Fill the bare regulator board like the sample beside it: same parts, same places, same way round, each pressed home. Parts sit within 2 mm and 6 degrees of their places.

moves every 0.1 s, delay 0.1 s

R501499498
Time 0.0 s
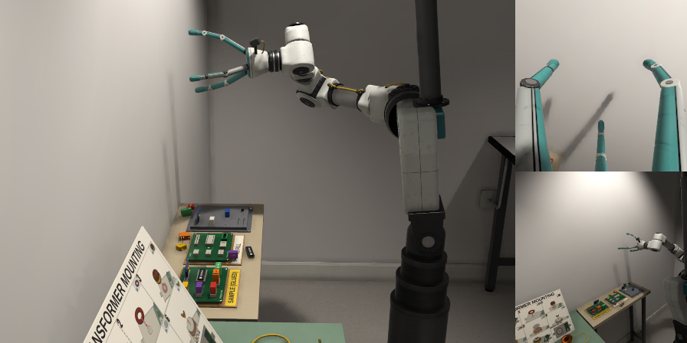C519 R456569676400507496495485599175t500404700i583548700m417548700e547601757

R502497498
R502492498e504497501
R503484498e506492501
R503476498500500501500e509485500
R503470498e510478500
R502465498e509475499
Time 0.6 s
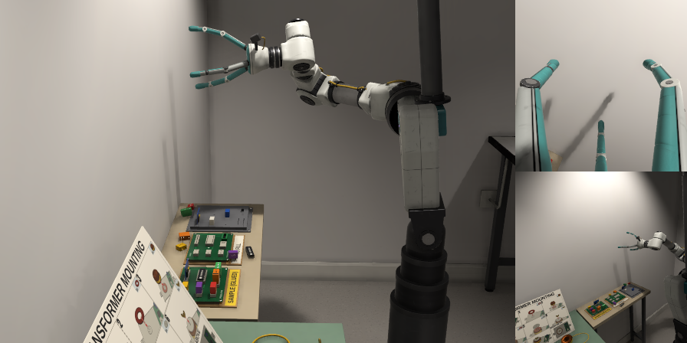C519 R457565676400507496495485599175t500404700i583548700m417548700e548598757

R501465499e509473499
R501467498e509474499
R501468498e510474500
R501469499e510473500
R500469499e509473501
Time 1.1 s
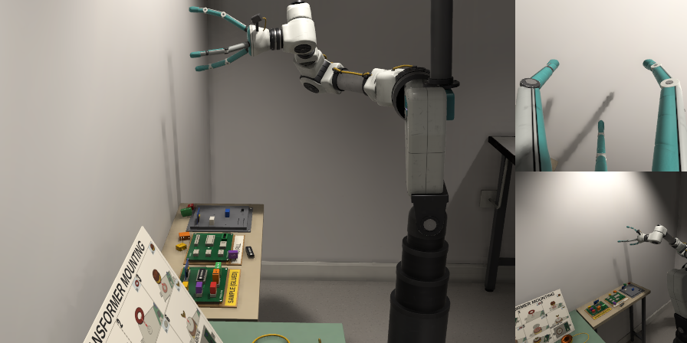C519 R457552676400506496495485599175t500404700i583548700m417548700e550587755

R500473498e508476501
R500475498e508478501
R500473498e508475501
R501471499e508474501
R501472499e507475501
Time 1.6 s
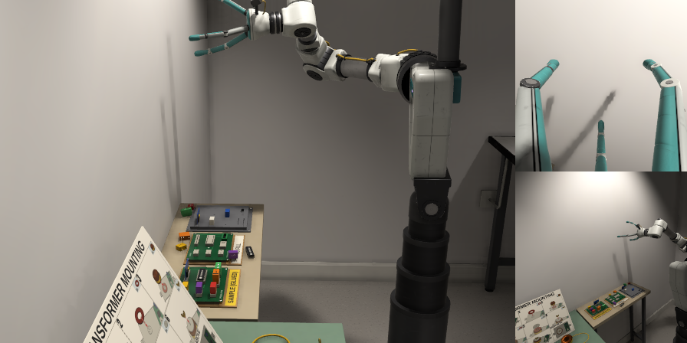C519 R457542676400506496495485599175t500404700i583548700m417548700e552577755

R500475499e506478501
R500476498e505479501
R500477498e505480501
R501477498e505480501
R501477498e505481501
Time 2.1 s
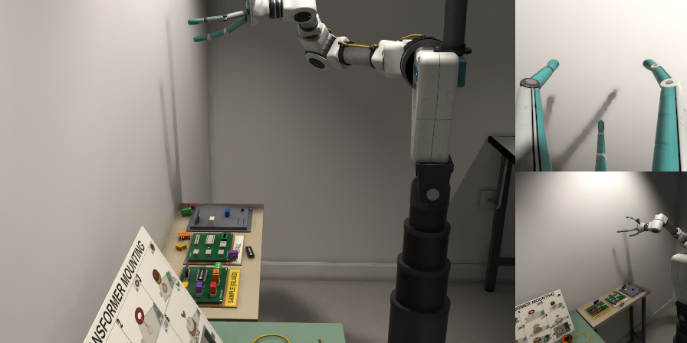C519 R457532676400506496495485599175t500404700i583548700m417548700e554567754

R501475498e505478501
R500474498e505477501
R500477498e506477502
R501482499500500499500e505483502
R501489499
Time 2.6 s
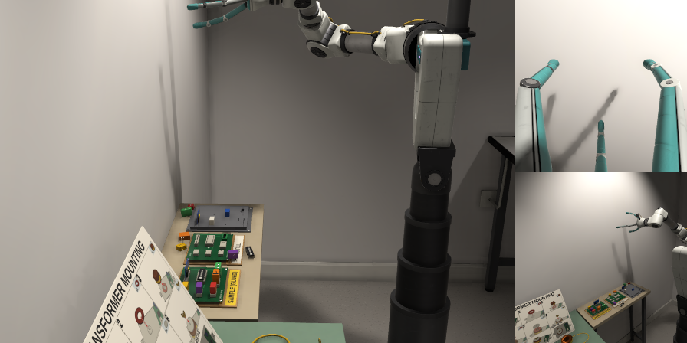C519 R457523676400506496495485599175t500404700i583548700m417548700e554558754

hold
hold
hold
hold
hold
hold
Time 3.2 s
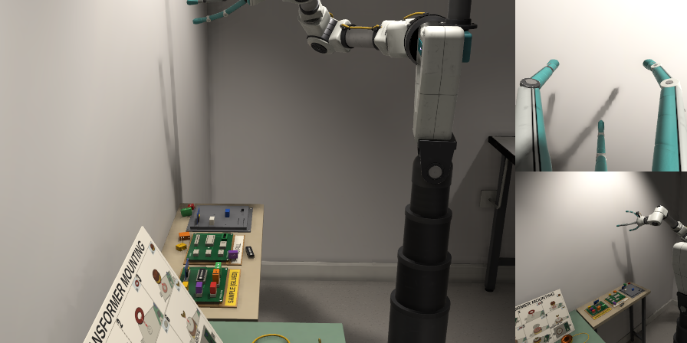C519 R456520676400507496495486599175t500404700i583548700m417548700e555556754

R504507498498499499500t500502500i498499500m502499500
R507517498495497498500t500508500i493496500m507496500
R512530499491495496500t500512500i490494500m510494500
R515540499488494495500t500511500i490495500m510495500
R519551500485492494500t500511500i491495500m509495500
R522559499483491493500t500511500i491495500m509495500
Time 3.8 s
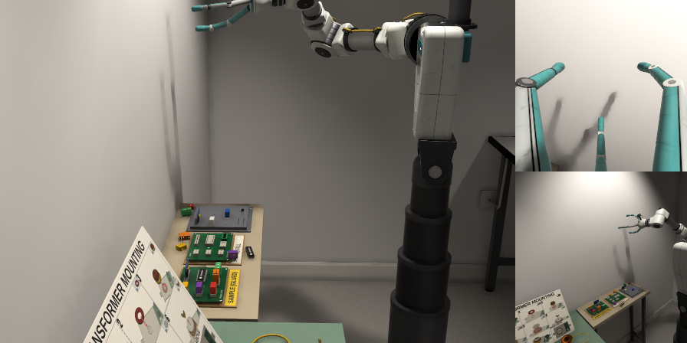C519 R459528676401510491490494599154t500417700i572542700m428542700e559561757

R523565499481490492500t500511500i491494500m509494500
R524567499480489491500t500511500i491494500m509494500
R524569499479489491500t500511500i490494500m509494500
R525569499480489491500t500511500i490495500m510495500
R525569499480489491500t500511500i490495500m510495500e565512520
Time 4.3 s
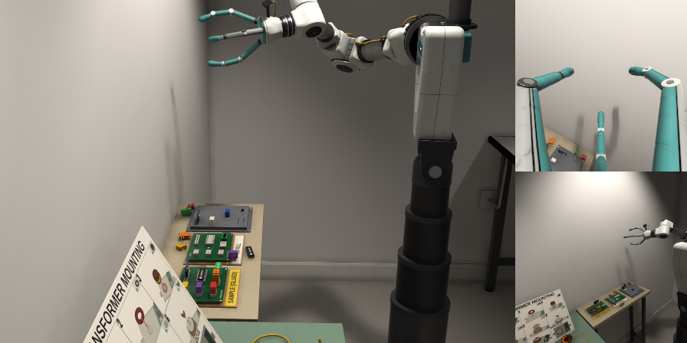C519 R467554675404516475478520595118t500435700i557533700m443533700e578574765

R524569498480489491500t500511500i490494500m510495500e563506519
R524569498480489491500t500511500i490494500m510494500e558501515
R523568499480489492500t500512500i490494500m510494500e551499511
R521561499482491493500t500512500i490494500m510494500e541498508
R518552499485492494500t500512500i490494500m510494500e531497506
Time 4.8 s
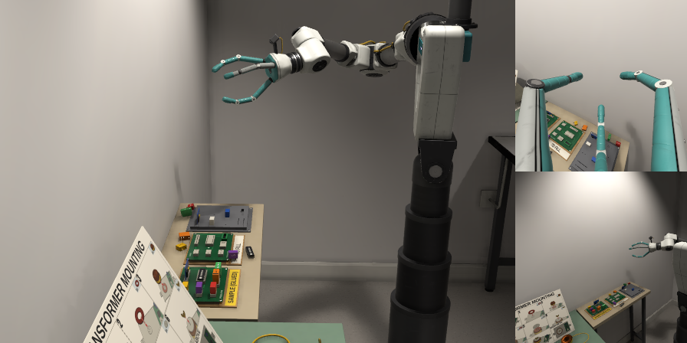C519 R477581674411517457469548582081t500454700i541524700m459524700e600579771

R515541499488494495500t500512500i489494500m511494500
R512533499491495496500t500513500i489494500m511494500
R508521499494496497500t500513500i489494500m511494500
Rt500506500i489494500m511493500
Rt500506500i495497500m505497500
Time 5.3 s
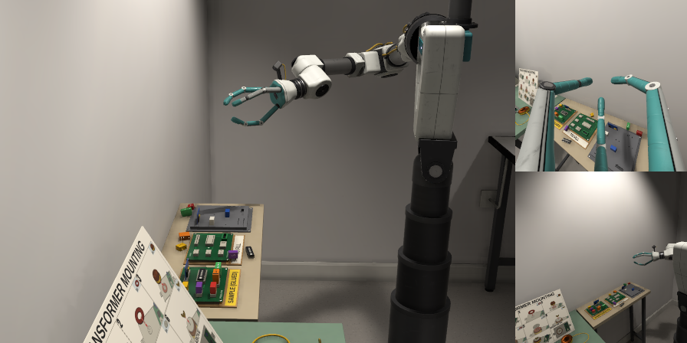C519 R483598674417514447466563570040t500476700i524514700m476514700e609579772

Ri496497500m505497500
Rt500509498i491494497m509495497
Rt500501500i498499500m502499500
hold
Rm497502501
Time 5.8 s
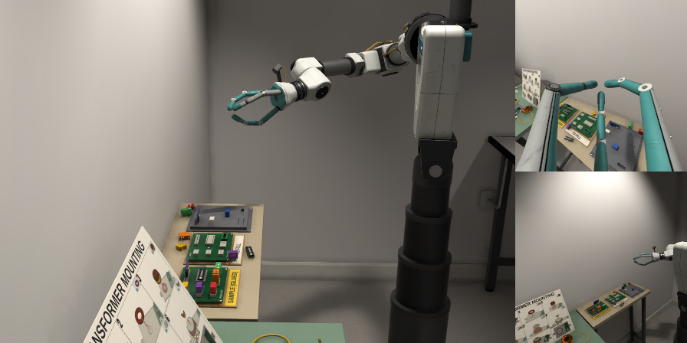C519 R483599674417514446466564569016t500485699i512507698m487507698e609578772

R501498497t500499500
R502498496
hold
hold
hold
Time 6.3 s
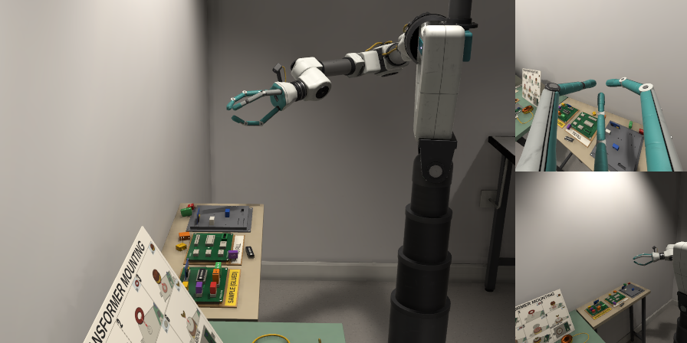C519 R483599673417515446466564569023t500482700i516509700m484509699e609578772

hold
R501498497499500500500
R503497494497500499500
R505494489494498498500
R508490482490497497500
R511485476485495496500
R514479471480494495500
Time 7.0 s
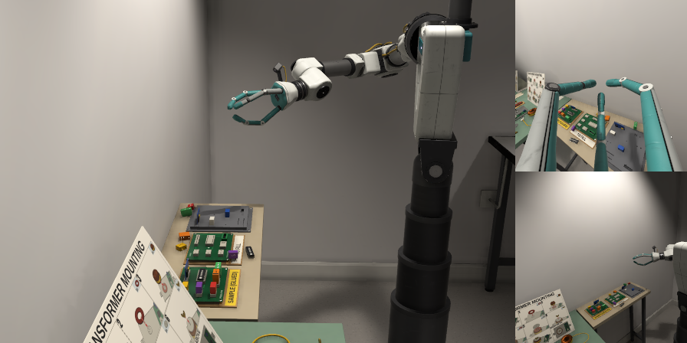C519 R484597671418513444466568565023t500482700i516509700m484509699e608579772

R516473467475493493500
R518466466470492492500
R517459466465492491500
R516452470461492489500e494512495
R513447476457493488500e492513494
